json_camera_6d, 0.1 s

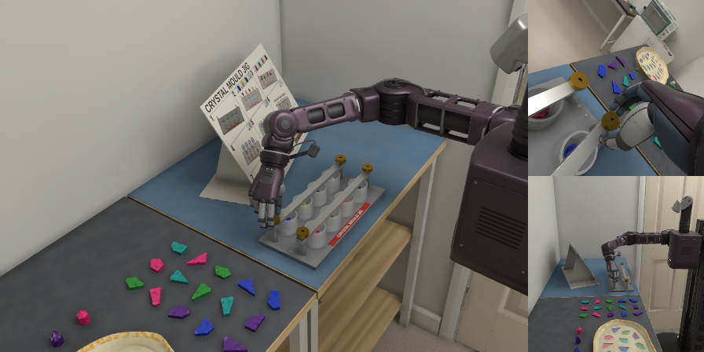R 20 90 1068, 6 82 57, -39 55 -74, 36, tips 13 15 104, 20 64 105, 5 64 106, -8 34 55, -18 32 50. Base. Camera 759, -6 -82 -57
{"arm": {"position": [0.020, 0.090, 1.068], "rotation": [0.921, 0.174, -0.349, -0.386, 0.546, -0.744], "gripper": 0.036, "thumb": [0.013, 0.015, 0.104], "index": [0.020, 0.064, 0.105], "middle": [0.005, 0.064, 0.106], "ring": [-0.008, 0.034, 0.055], "little": [-0.018, 0.032, 0.050]}, "base": [0.000, 0.000, 0.000]}

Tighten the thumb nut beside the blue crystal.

{"arm": {"position": [0.022, 0.092, 1.068], "rotation": [0.928, 0.167, -0.332, -0.367, 0.548, -0.752], "gripper": 0.036, "thumb": [0.013, 0.015, 0.104], "index": [0.020, 0.063, 0.105], "middle": [0.005, 0.064, 0.105], "ring": [-0.008, 0.034, 0.055], "little": [-0.018, 0.032, 0.049]}, "base": [0.000, 0.000, 0.000]}
